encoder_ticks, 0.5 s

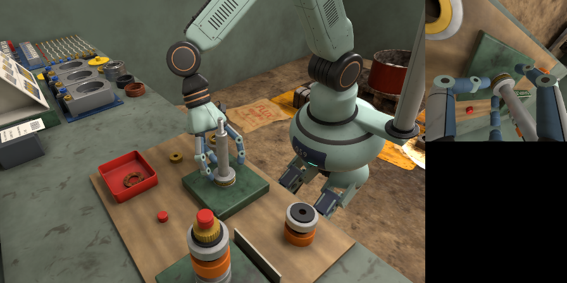R joints 7 14 102 33 60 -114, 457 59 924, 2 46 -89, 2 89 46, 60, tips 0 -20 132, 43 21 150, -42 22 150. Torso joints 156. Base. Camera 734 473 1365, -43 -68 -60, -81 58 -7
2129,2208,3203,2428,2736,746,60,0,-20,132,43,21,150,-42,22,150,156,0,0,2048

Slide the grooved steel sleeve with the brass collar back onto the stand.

2286,2138,3233,2408,2848,638,61,0,-20,132,43,23,148,-42,24,148,156,0,0,2048
